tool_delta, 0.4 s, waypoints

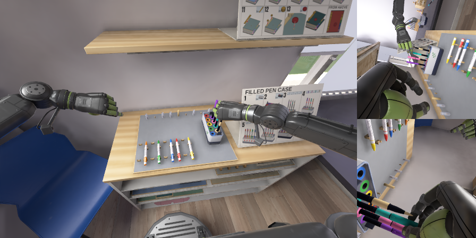R 188 393 442, -6 48 87, -100 2 -9, 1, tips 20 29 126, 21 50 122, 5 39 109, -9 34 64, -20 35 59. L -256 360 384, 36 77 52, -93 26 26, 0, tips 21 -37 125, 21 -66 126, 5 -37 69, -9 -34 64, -20 -36 59. Base. Camera 586, 0 72 70, 100 0 0

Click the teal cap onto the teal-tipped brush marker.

R501498501500504500499t501507498i500496498m500503504r500500500l501499501 L498500503500500500501t500500500i500500500m500500500r500501500l501500501 B500500500
